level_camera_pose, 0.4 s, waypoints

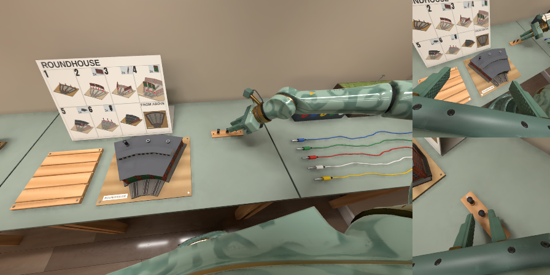R 109 419 383, -59 77 26, 41 0 91, 26. L -404 150 94, 39 64 66, 86 1 -51, 110. Base. Camera 474, 0 79 61, 100 0 0
R527605346441577526541500591026 L399538274539564566586501449110 B500500500

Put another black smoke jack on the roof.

R524610347441577527541500591026
